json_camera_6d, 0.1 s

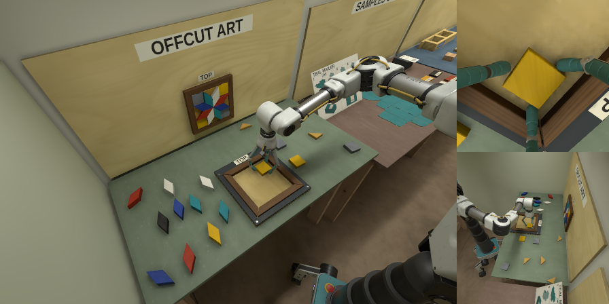R 160 69 965, 4 69 72, -64 -54 55, 63, tips 0 -36 199, 35 19 200, -34 19 200. Base. Camera 788, -5 -68 -73
{"arm": {"position": [0.160, 0.069, 0.965], "rotation": [-0.764, 0.489, -0.421, -0.644, -0.536, 0.546], "gripper": 0.063, "thumb": [0.000, -0.036, 0.199], "index": [0.035, 0.019, 0.200], "middle": [-0.034, 0.019, 0.200]}, "base": [0.000, 0.000, 0.000]}

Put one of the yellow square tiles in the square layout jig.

{"arm": {"position": [0.160, 0.069, 0.965], "rotation": [-0.764, 0.489, -0.421, -0.644, -0.536, 0.546], "gripper": 0.070, "thumb": [0.000, -0.041, 0.199], "index": [0.037, 0.020, 0.200], "middle": [-0.036, 0.020, 0.200]}, "base": [0.000, 0.000, 0.000]}
